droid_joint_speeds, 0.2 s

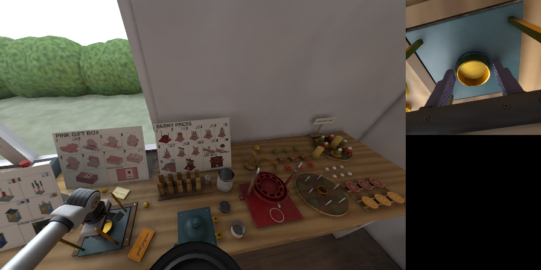R joints -111 91 106 119 106 78 77, 494 360 33, 0 14 -99, -100 -4 0, 62. Torso joints 670. Base. Head -7 39. Camera 255 -10 673, 77 -9 -63, -12 -99 0

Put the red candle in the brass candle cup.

[-0.05, 0.20, -0.25, 0.09, -0.29, 0.12, 0.03, 0.44, 0.000, 0.000, 0.000, 0.00, 0.00, 0.00]
